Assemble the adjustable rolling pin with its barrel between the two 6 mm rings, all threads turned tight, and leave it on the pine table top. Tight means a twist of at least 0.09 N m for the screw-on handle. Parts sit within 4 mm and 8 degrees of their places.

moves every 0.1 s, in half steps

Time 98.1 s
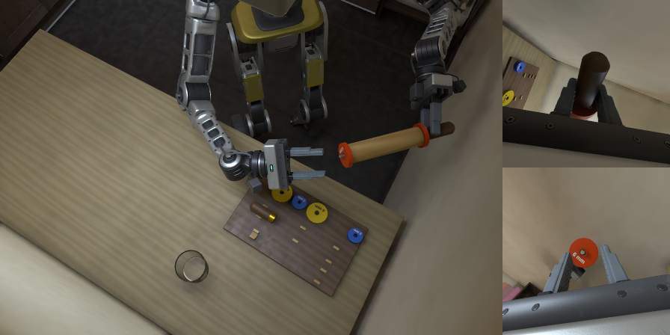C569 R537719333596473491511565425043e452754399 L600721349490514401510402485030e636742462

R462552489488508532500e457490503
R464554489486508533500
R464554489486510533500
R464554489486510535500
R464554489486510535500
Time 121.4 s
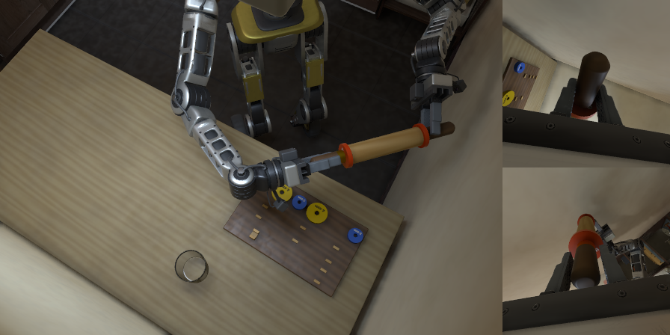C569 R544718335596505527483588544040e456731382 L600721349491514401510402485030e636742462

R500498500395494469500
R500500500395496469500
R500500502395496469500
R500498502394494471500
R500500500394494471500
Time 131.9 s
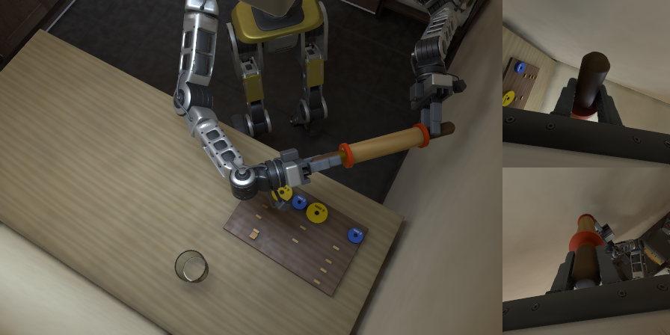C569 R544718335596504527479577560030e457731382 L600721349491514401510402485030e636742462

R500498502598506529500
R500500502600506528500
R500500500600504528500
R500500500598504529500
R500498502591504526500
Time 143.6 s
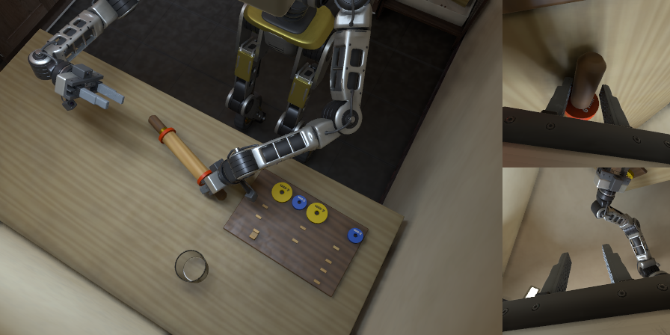C569 R413716373587504450533570563048e402726461 L463782340451587503430462439043e553740372

L510484499
L516468498500500500522
L516448498
L512432499
L504420501
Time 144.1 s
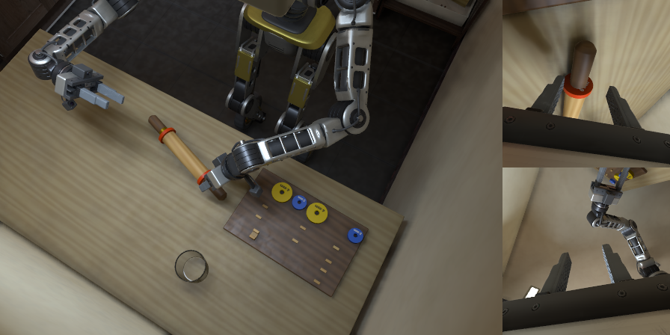C569 R413716373587504450533570563048e402726461 L466771339451587502430462439065e557736370

L496416501e488470486
L494430501e485476489
L496450501
L498474500
hold
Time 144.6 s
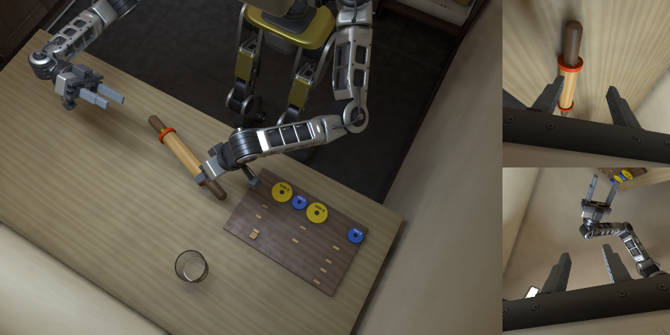C569 R413716373587504450533570563048e402726461 L465755340451587503430462439065e554730367

hold
hold
hold
hold
hold
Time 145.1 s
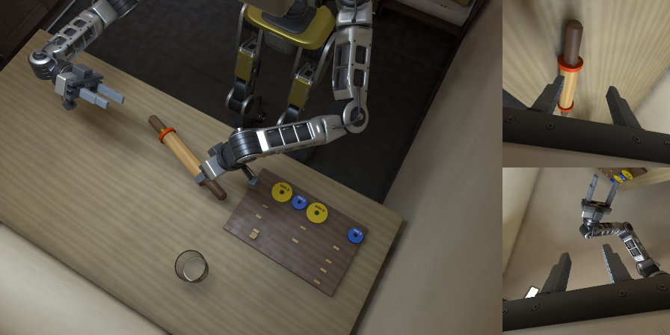C569 R413716373587504450533570563048e402726461 L465755340451587503430462439065e554730367

hold
hold
hold
hold
hold
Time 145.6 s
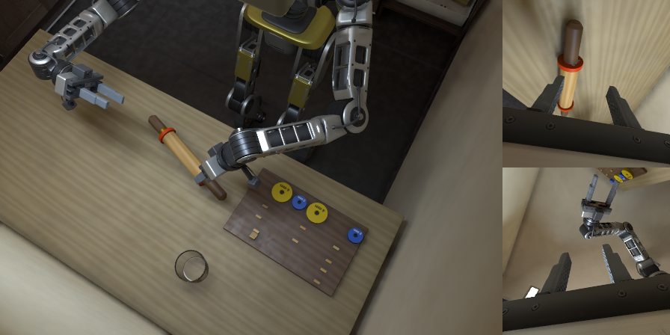C569 R413716373587504450533570563048e402726461 L465755340451587503430462439065e554730367

done
